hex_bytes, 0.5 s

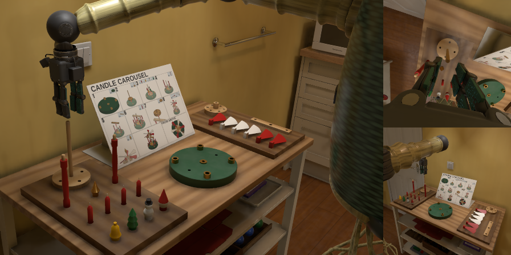R -321 479 1146, 2 100 -1, 63 0 77, 34. Base. Camera 752, 2 41 91, 100 -6 0

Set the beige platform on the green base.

8787D08D080A7FB7E4B13800800800
